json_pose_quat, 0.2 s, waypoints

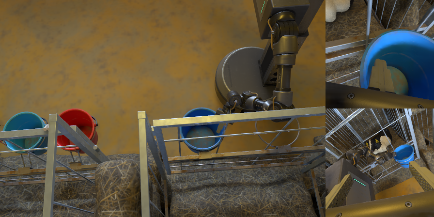R 314 -91 1335, 2 91 -41, 94 -15 -30, 110. L 383 583 744, 42 66 -62, 84 -54 0, 0. Camera 615 1138 2560, 4 -37 -93, -100 6 -7
{"right": {"position": [0.314, -0.091, 1.335], "rotation": [0.438, -0.689, -0.482, -0.318], "gripper": 0.110}, "left": {"position": [0.383, 0.583, 0.744], "rotation": [0.211, -0.789, -0.432, -0.384], "gripper": 0.000}}

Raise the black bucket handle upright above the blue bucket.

{"left": {"position": [0.388, 0.570, 0.745], "rotation": [0.211, -0.788, -0.433, -0.384]}}
